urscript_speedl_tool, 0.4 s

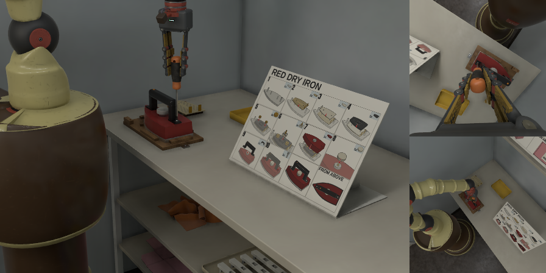R -82 463 1723, 0 100 0, -91 0 41, 31. Base. Camera 701, 0 37 93, 100 -1 0

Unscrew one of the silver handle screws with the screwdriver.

speedl(in_tool([0.006, 0.007, 0.000, 0.02, 0.01, -2.20]), a=5)
rq_move(213)
set_base([0.000, 0.000, 0.000])
